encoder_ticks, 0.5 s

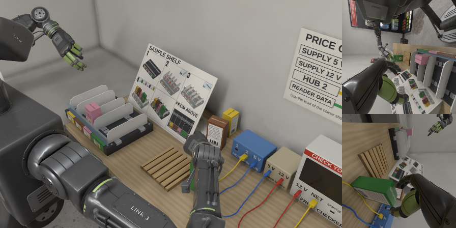R joints 2 81 -12 121 87 -31 -71, 462 -306 159, 70 -10 -70, 14 99 0, 64, tips 15 8 125, 24 86 125, 7 86 125, -10 40 66, -22 39 60. L joints 83 71 -69 87 136 -82 -122, 478 306 287, 54 -39 -75, 57 82 -1, 69, tips 15 -5 124, 24 -89 125, 6 -89 125, -10 -40 66, -22 -39 60. Torso joints 473. Base. Camera -190 -676 887, 63 49 -61, 62 -79 0
2076,2972,1911,3425,3041,1697,1241,64,15,8,125,24,86,125,7,86,125,-10,40,66,-22,39,60,2988,2859,1264,3038,3597,1116,661,69,15,-5,124,24,-89,125,6,-89,125,-10,-40,66,-22,-39,60,473,0,0,2048

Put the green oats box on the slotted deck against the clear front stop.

2054,2938,1884,3406,3012,1723,1214,56,15,11,125,24,83,125,7,83,125,-10,40,66,-21,39,60,2988,2860,1264,3038,3597,1116,661,69,15,-4,124,24,-88,125,6,-90,125,-10,-40,65,-21,-39,60,473,0,0,2048
